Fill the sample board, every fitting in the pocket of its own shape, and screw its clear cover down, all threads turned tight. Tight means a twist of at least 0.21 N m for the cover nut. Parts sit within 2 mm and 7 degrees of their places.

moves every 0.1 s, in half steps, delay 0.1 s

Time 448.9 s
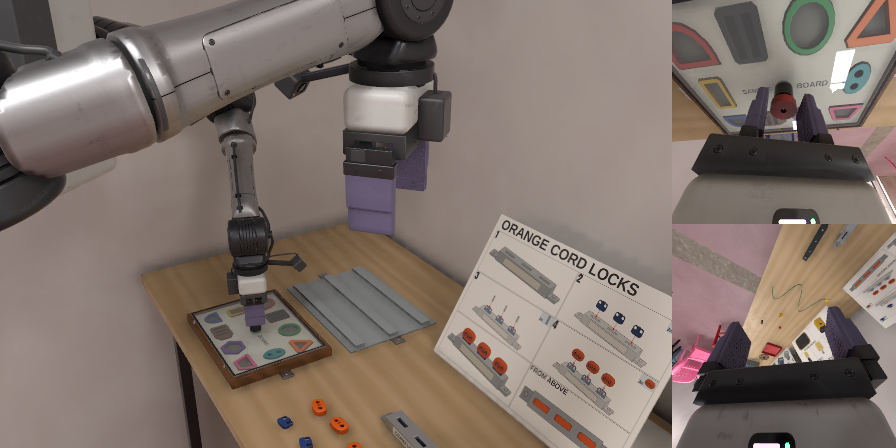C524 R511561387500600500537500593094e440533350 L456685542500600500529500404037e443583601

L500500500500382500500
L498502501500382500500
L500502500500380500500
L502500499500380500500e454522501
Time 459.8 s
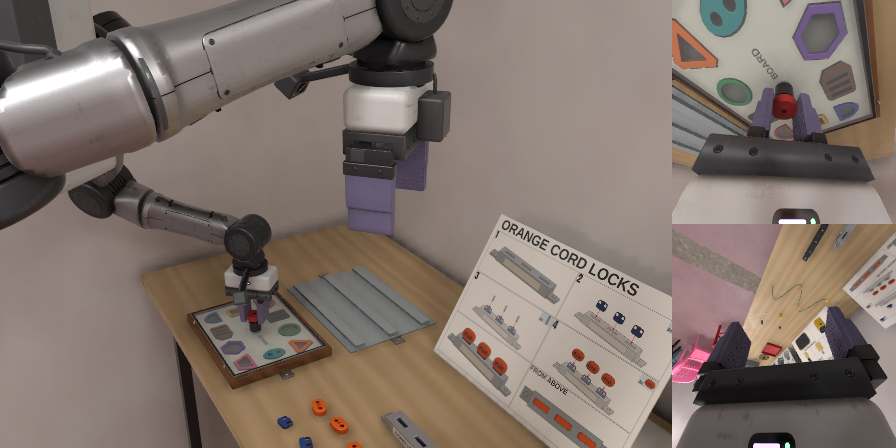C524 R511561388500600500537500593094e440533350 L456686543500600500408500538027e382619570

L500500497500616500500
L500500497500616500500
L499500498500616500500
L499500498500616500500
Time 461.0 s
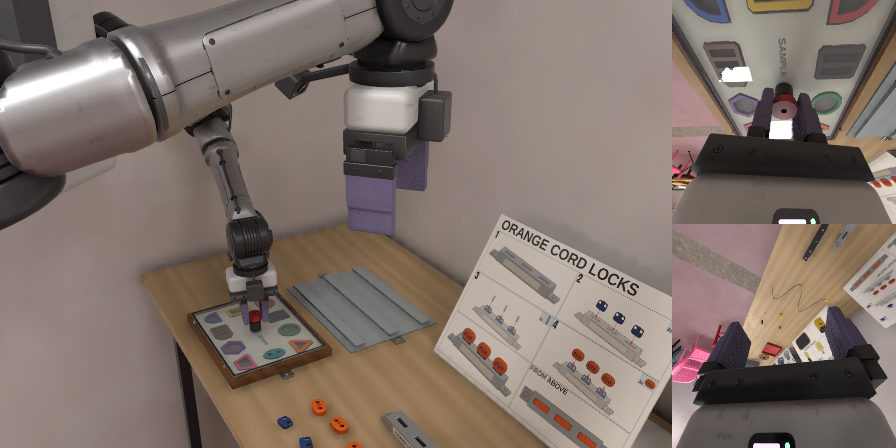C524 R511561387500600500537500593094e440533350 L456686542500600500599500516027e430589601

L500500500499616498500
L500500500499616498500
L500500500499616498500
L500500500499614498500
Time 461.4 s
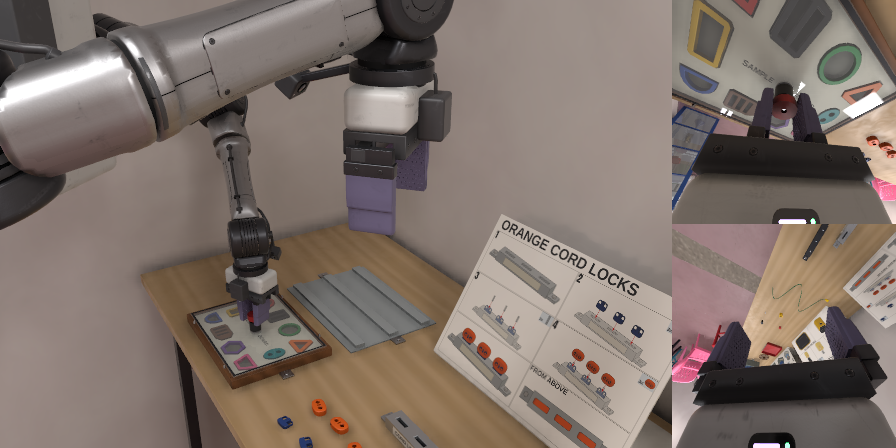C524 R511560387500600500537500593094e440533350 L456686542500600500576500435027e439585601

L500500500499616498500
L500500500500616500500
L500500500500612500500
L500500500500590500500
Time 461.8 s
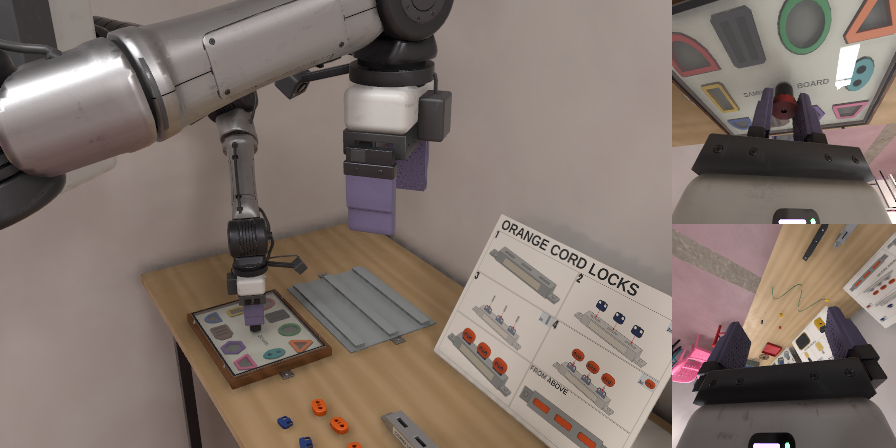C524 R511561387500600500537500593094e440533350 L456686543500600500500500400027e444583600

L500500500500566500500
L500500500500552500500
L502500499500544500500
L502500499500532500500
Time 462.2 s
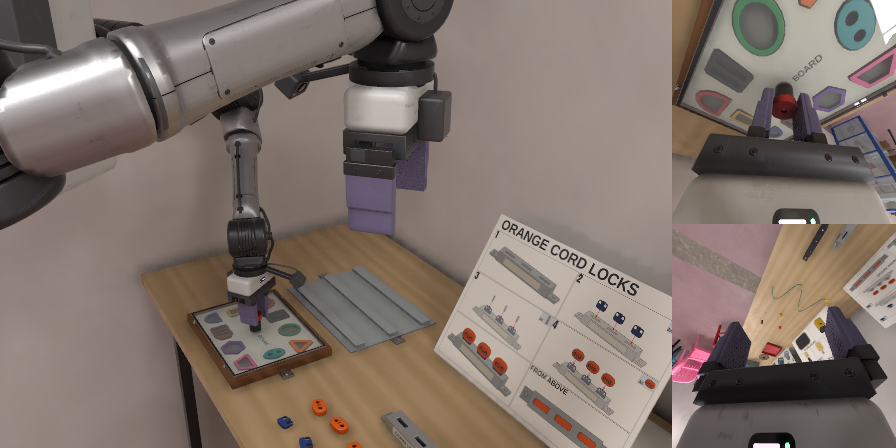C524 R511561387500600500537500593094e440533350 L456686543500600500449500414027e447582600

L500500500500522500500
hold
L500500500500506500500
hold
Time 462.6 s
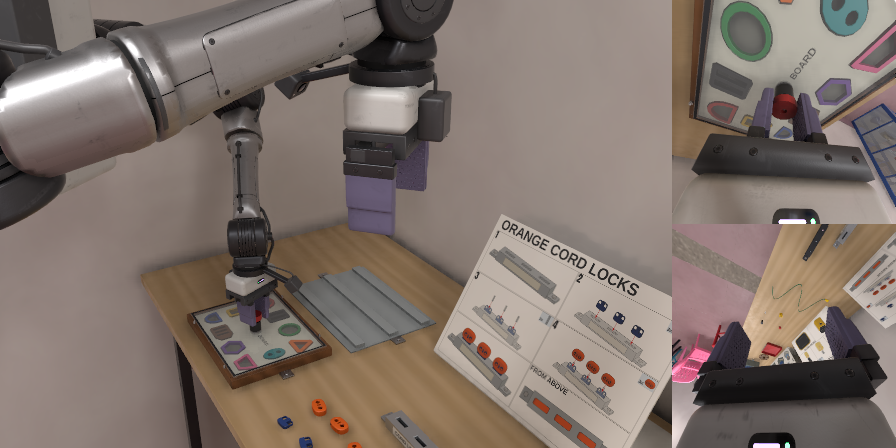C524 R511561387500600500537500593094e440533350 L456686543500600500437500423027e448581599

hold
L502500499500504500510
hold
hold
hold
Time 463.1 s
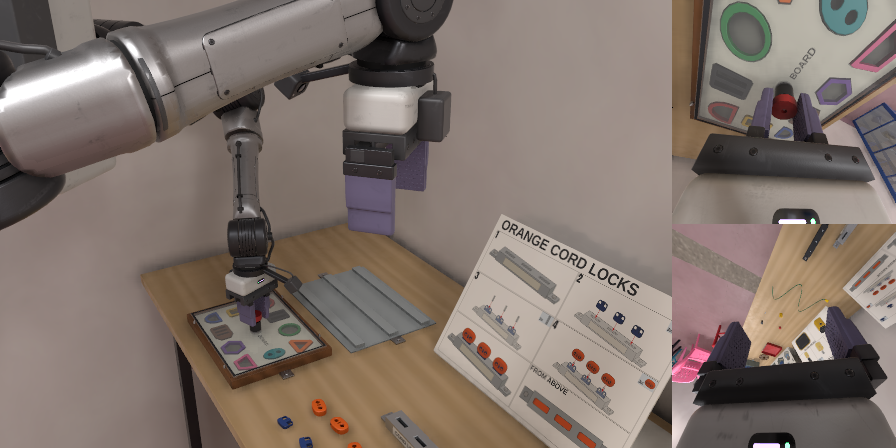C524 R511561387500600500537500593094e440533350 L456686542500600500436500423032e448582599

hold
hold
L497490500500500500540
L497470500500500500540
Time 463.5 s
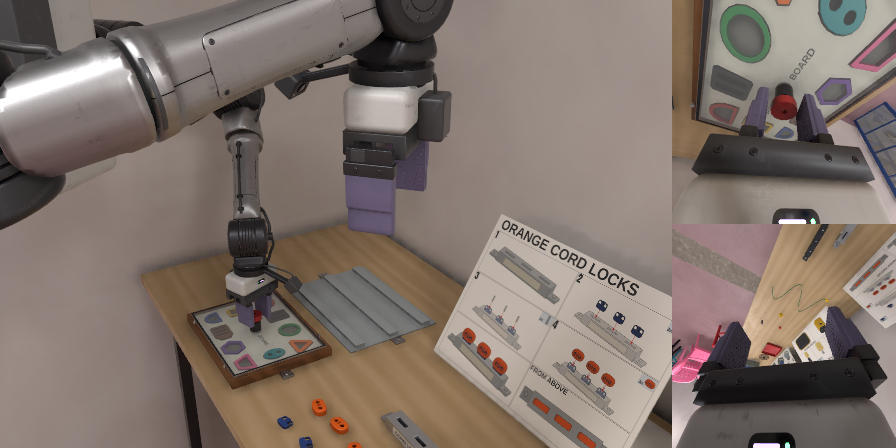C524 R511561387500600500537500593094e440533350 L456686542500600500435500424041e448582599

L501442502500500500540
L503416500500500500539
L500400500
L500396500
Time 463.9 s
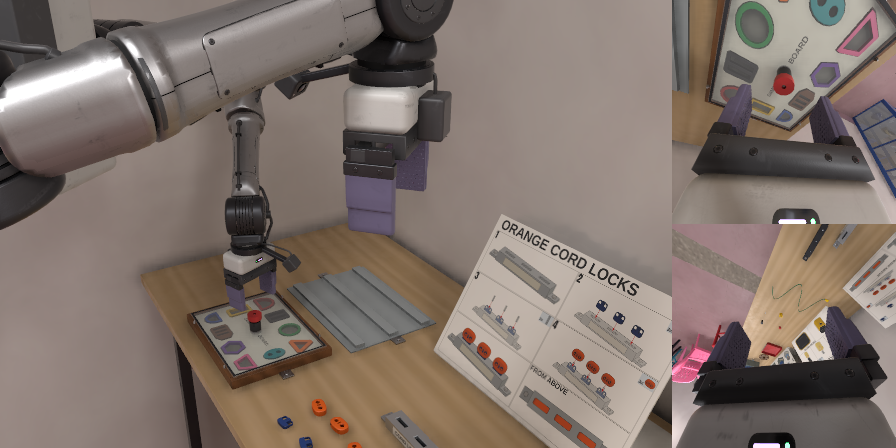C524 R511561387500600500537500593094e440533350 L456671542500600500435500424076e449572602

L500410500
L500436500
L499462498
L499484498
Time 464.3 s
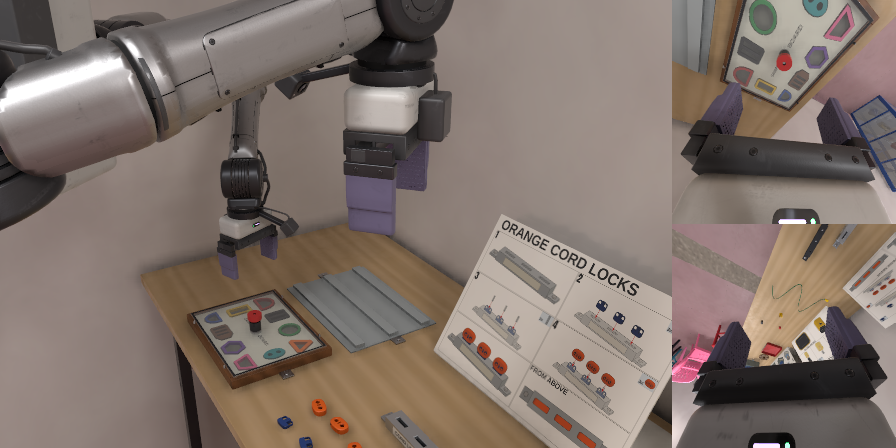C524 R511561387500600500537500593094e440533350 L456654542500600500435500424094e451556604

hold
hold
hold
hold
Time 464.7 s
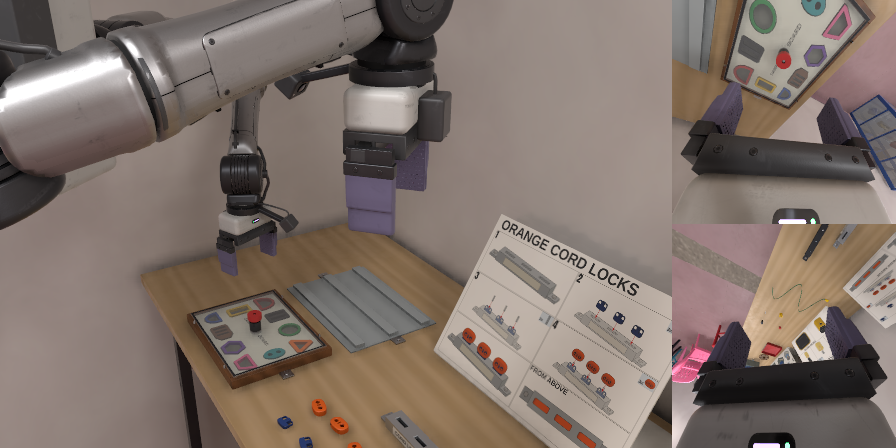C524 R511561387500600500537500593094e440533350 L456653542500600500435500424094e451554605

hold
hold
hold
hold
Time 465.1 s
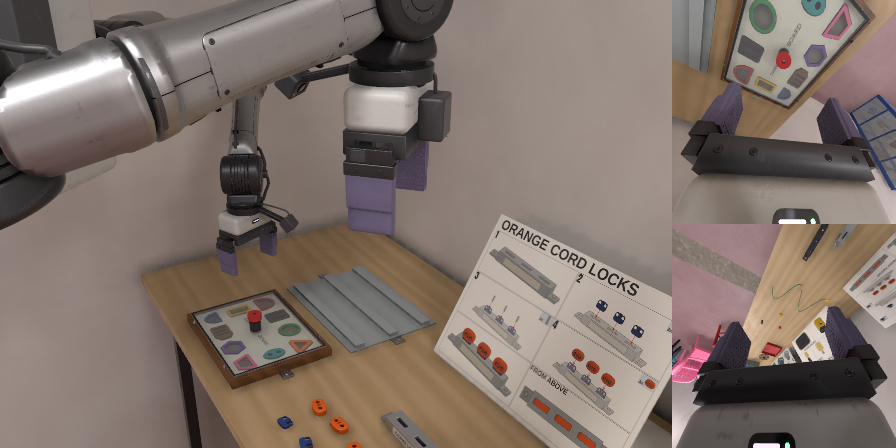C524 R511561387500600500537500593094e440533350 L456653542500600500435500424094e451555605

done
